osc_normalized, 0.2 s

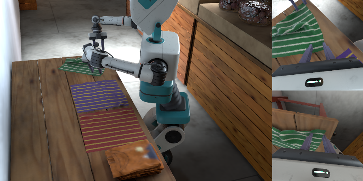R 465 -461 827, -14 32 -94, -92 -38 1, 45. L 441 -214 828, -9 -51 -86, -99 17 0, 46. Base. Camera 99 1638 1864, 3 -85 -53, -100 -7 6

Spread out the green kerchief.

[-0.004, 0.006, -0.036, 0.000, 0.000, 0.000, 0.30, -0.001, 0.003, -0.042, -0.014, -0.012, 0.000, 0.28, 0.000, 0.000, 0.000]
